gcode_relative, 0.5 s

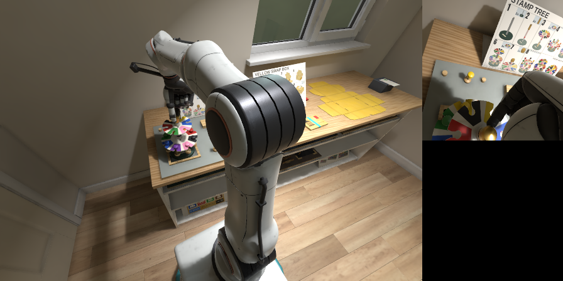R 602 7 238, -25 18 -95, 78 -54 -31, 12, tips 22 43 177, 22 89 178, 9 64 89, -15 60 80, -31 59 73. Camera 14 121 688, 62 -31 -72, -44 -90 0

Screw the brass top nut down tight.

G91 G1 X-2.6 Y-1.3 Z-0.1 A0.2 B0.0 C-57.0 S0.0
